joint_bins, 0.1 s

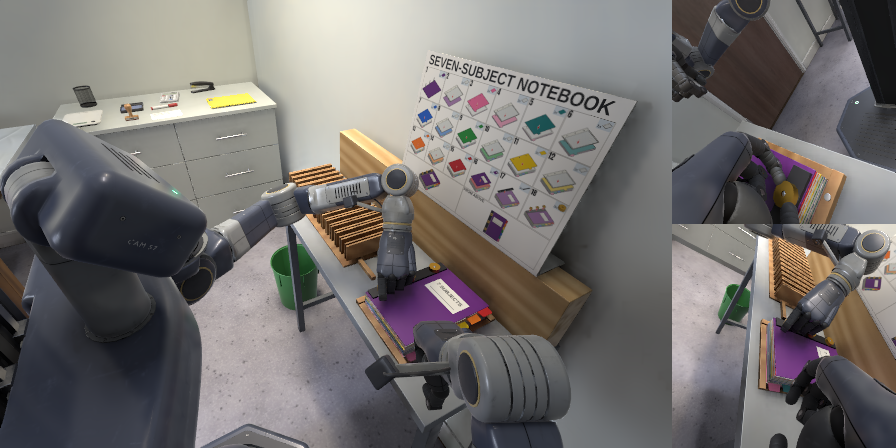R joints 53 84 -43 113 104 -99 1, 369 -148 114, 0 0 -100, 46 89 0, 19, tips 17 24 106, 17 70 108, 6 44 74, -10 41 66, -21 39 60. L joints 26 88 -66 71 118 -103 -72, 455 71 45, 0 -1 -100, 59 81 -1, 10, tips 19 -29 107, 19 -63 109, 6 -45 62, -10 -42 56, -22 -42 51. Torso joints 337. Base. Camera 133 -320 594, 37 71 -60, 88 -47 -1

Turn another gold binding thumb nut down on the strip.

128 128 128 128 128 128 128 49 128 128 128 128 128 128 128 128 128 128 128 128 128 128 128 128 128 128 129 127 129 128 0 128 128 128 128 128 128 128 128 128 128 128 128 128 128 128 128 128 128 128
